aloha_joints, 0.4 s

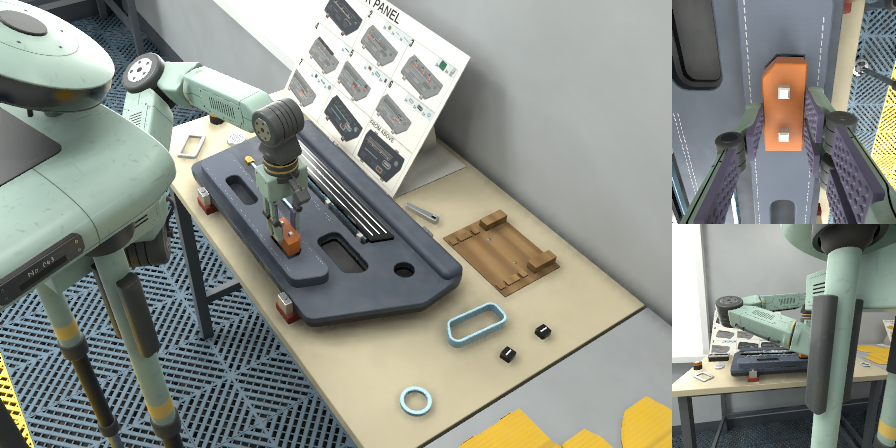R joints -46 102 63 138 62 98 12, 476 -124 950, 0 0 -100, -95 32 0, 31. Torso joints 619. Base. Camera -243 -817 1903, 57 45 -69, 62 -79 0
[-0.809, 1.772, 1.093, 2.417, 1.074, 1.718, 0.203, 0.26, 0.619, 0.000, 0.000, 0.000]

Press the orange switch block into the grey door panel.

[-0.807, 1.765, 1.118, 2.433, 1.102, 1.707, 0.203, 0.18, 0.619, 0.000, 0.000, 0.000]
